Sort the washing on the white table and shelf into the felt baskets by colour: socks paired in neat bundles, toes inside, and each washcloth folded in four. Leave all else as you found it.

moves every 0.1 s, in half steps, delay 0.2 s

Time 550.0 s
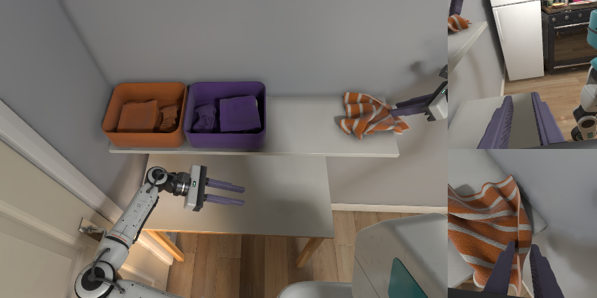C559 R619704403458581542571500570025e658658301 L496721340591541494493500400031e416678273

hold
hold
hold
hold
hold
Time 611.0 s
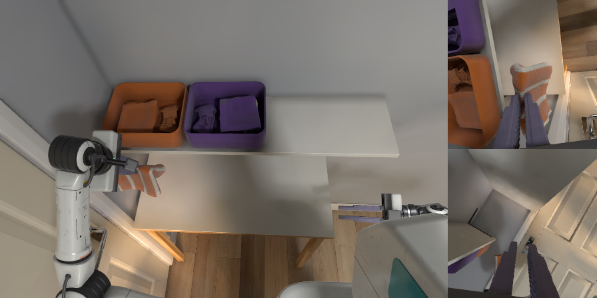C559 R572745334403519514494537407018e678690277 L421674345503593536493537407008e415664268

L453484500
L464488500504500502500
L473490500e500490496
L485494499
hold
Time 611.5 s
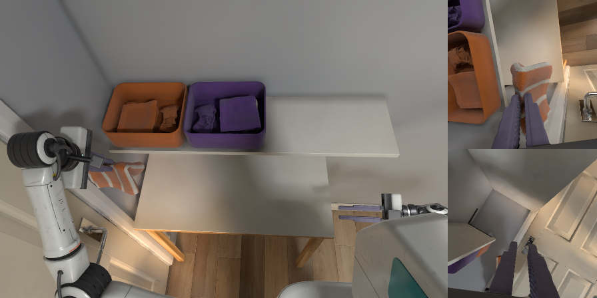C559 R572745334403519514494537407018e678690277 L408670345503593537493538408008e416662269

hold
L502500501500498500500
L500500500
hold
hold
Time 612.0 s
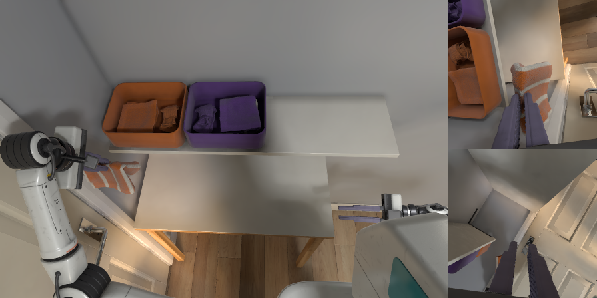C559 R572745334403519514494537407018e678690277 L407669345503593537494538408008e416661269

hold
hold
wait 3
B509500500
B524500500
B538500500
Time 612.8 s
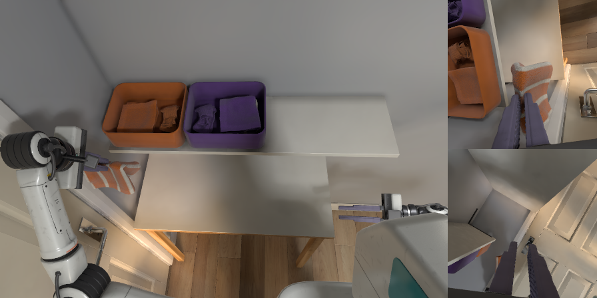C559 R572745335403519514494538408018e678690278 L407669345503593538494538408008e416661270

B544500500
B540500500
B528500500
hold
hold
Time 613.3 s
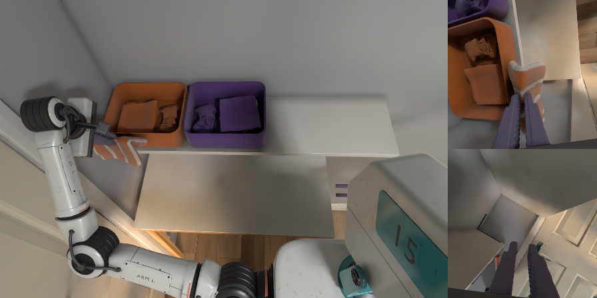C559 R573745356403519514494537407018e680690299 L408670367502593537494537407008e417661290

hold
hold
hold
hold
hold
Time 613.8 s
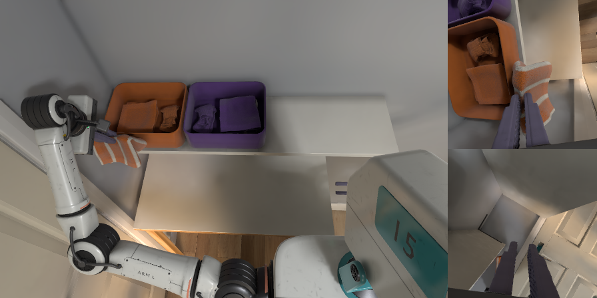C559 R573745355403519514494537407018e680690298 L408670366502593537494538407008e417661290

hold
hold
hold
hold
hold
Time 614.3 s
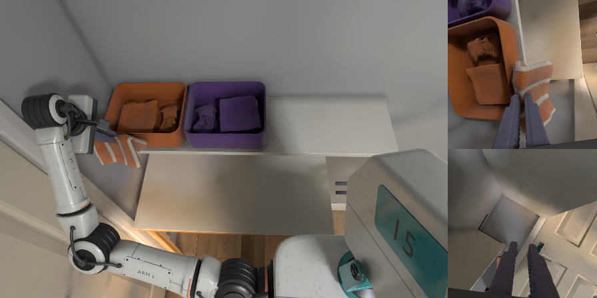C559 R573745355403519514494537407018e680690298 L408669366502593537494538408008e417661290

hold
hold
hold
hold
hold
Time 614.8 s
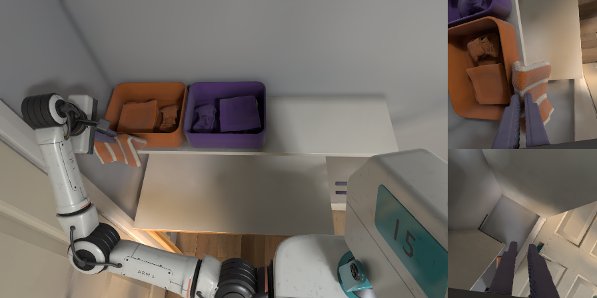C559 R573745355403519514494537407018e680690298 L408669366502593537494538408008e417661290

hold
hold
hold
hold
hold
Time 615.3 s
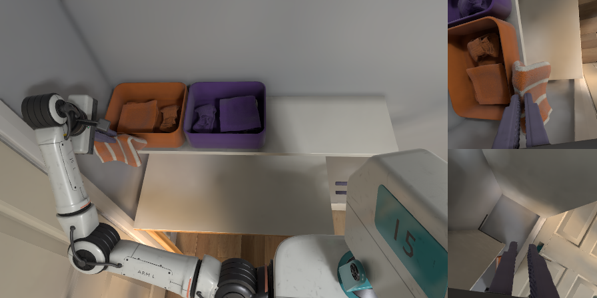C559 R573745355403519514494537407018e680690298 L408669366502593537494538408008e417661290

hold
hold
hold
hold
L500500509
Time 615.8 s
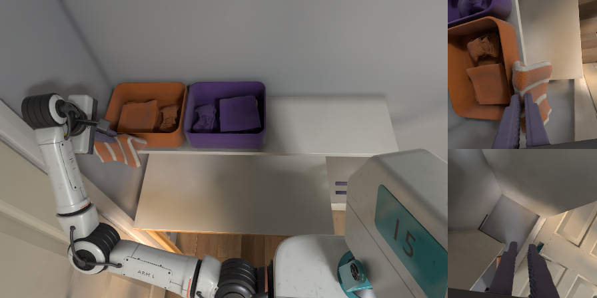C559 R573745355403519514494537407018e680690298 L408669366502593537494538408008e417661290

L499502520
L501502530
L500502536502500501500
L499502539
L499502539503500499500
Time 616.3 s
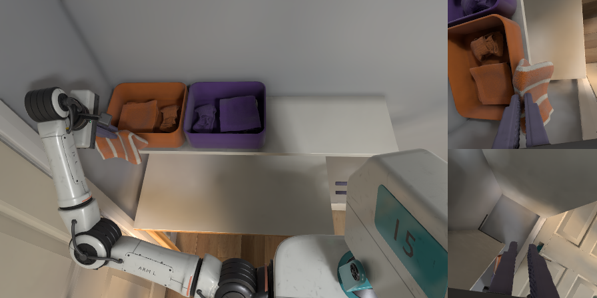C559 R573745355403519514494537407018e680690298 L408670372502593538494538408008e418659294

L501502538
L501502538
L500504538502500501500
L500506538
L500512536
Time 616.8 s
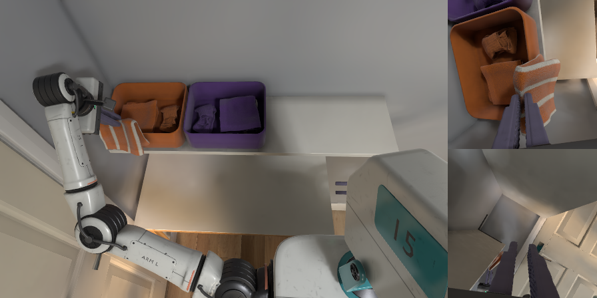C559 R573745355403519514494537407018e680690298 L408671383503592538494538408008e422656300

L503516535
L503516535
L501516534502500501500
L503516535
L503518535
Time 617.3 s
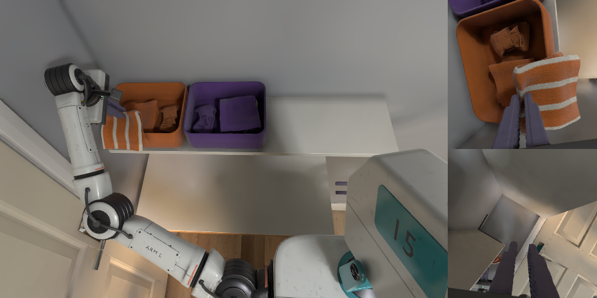C559 R573745355403519514494537407018e680690298 L409675393503592539494539408008e425654307

L501520534
L500522531504500500500
L501524530
L501524530
L503524530502500501500
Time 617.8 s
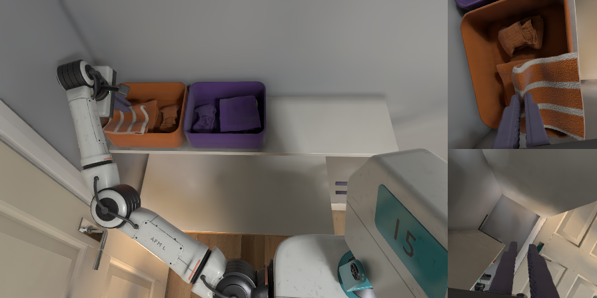C559 R573745355403519514494537407018e680690298 L409681402503592540494540409008e428655312

L503522530504500500500
L501522530504500500500
L501522530504500500500
L502524532506500501500
L502522532506500501500
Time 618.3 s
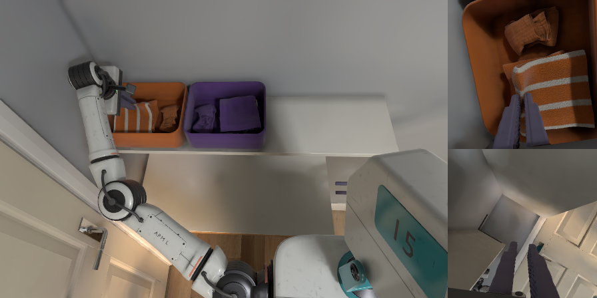C559 R573745355403519514494537407018e680690298 L410687410503591542494542410008e430657316

L502520528507500499500
L502518523
L500514518504500500500
L501508516
hold
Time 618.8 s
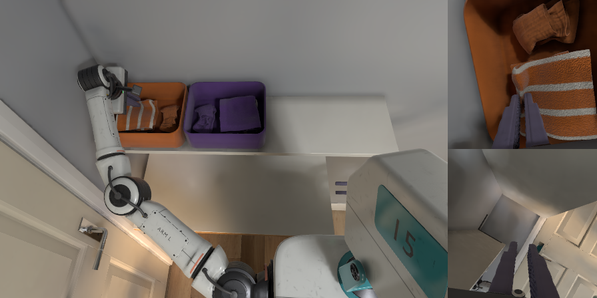C559 R573745355403519514494537407018e680690298 L411693417503588547494547412008e432659319

hold
L500500500
hold
hold
L499500502500500500512
hold
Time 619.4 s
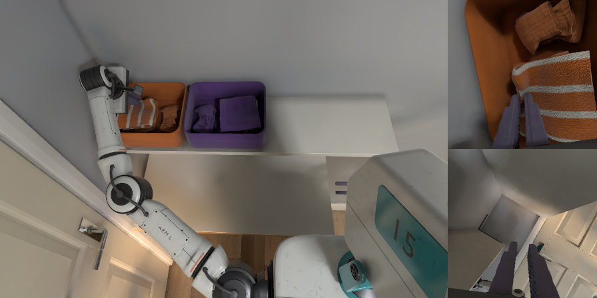C559 R573745355403519514494537407018e680690298 L411693418503588547494547412008e432659319

L500500500
hold
hold
hold
hold
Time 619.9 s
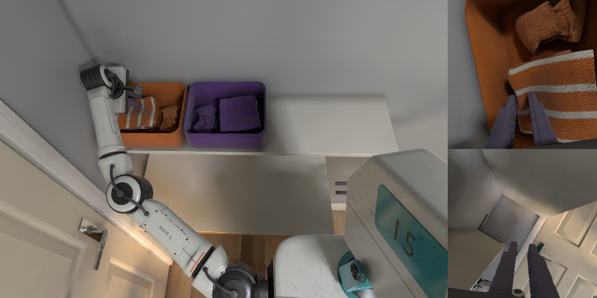C559 R573745355403519514494537407018e680690298 L411693418503588547494547412020e432659320

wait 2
L500490500
L499478497
L500464496503500499500
L501458494
L498458486504500500500
L498462477506500501500
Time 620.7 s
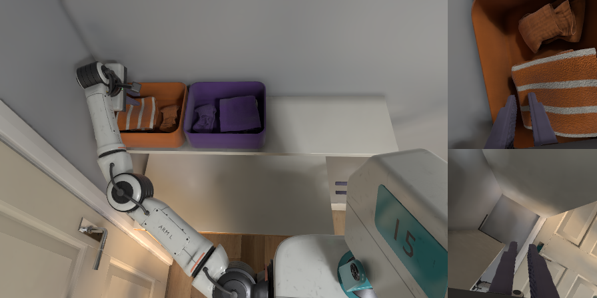C559 R573745355403519514494537407018e680690298 L410688417503588548495548413020e433656320

L493464472507500499500
L495466473505502498500
L498466472504500500500
L498464472506500501500e481494466
L496464471507500499500
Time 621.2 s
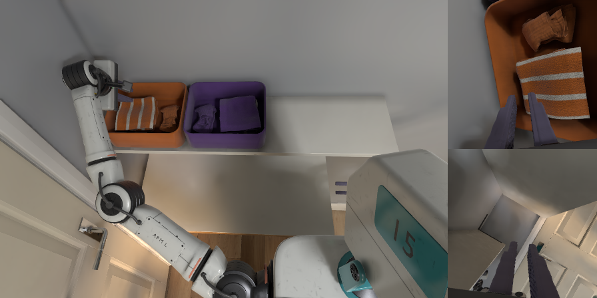C559 R573745355403519514494537407018e680690298 L410677411504585553494553415020e428656312

L495466473505500498500
L496470476504500500500
L497474479504500500500
L497478483
L499484488503500499500
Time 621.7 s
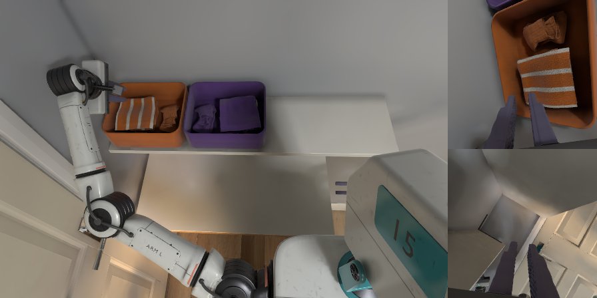C559 R573745355403519514494537407018e680690298 L409668403503582557494558418020e424655305

L500492496
hold
hold
hold
R507500495500500500508 L506500487500500500508
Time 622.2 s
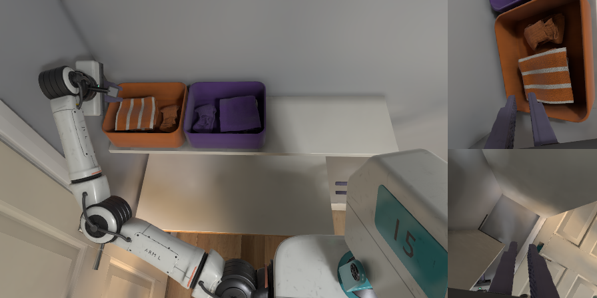C559 R573745355403519514494537407018e680690298 L408665401504581559495559419020e423655304

R512500488500500500522 L512500475500500500522
R518500482 L516498461
R521500479500500500536 L521498452500502500536
R524500478 L521498448
R525500476500500500514 L523498449498500499520
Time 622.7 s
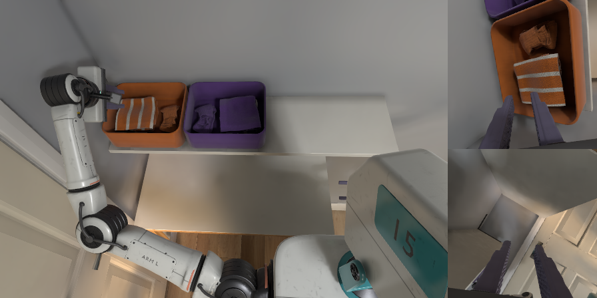C559 R577745352403519515494538408054e682689294 L412665393504581559494559420050e420659297

R527500477 L523498449
R526500479500500500515 L523498449498500499514
R524500478 L523498449
R524500478500498500514 L523498449501502498514
R524500478 L523498449
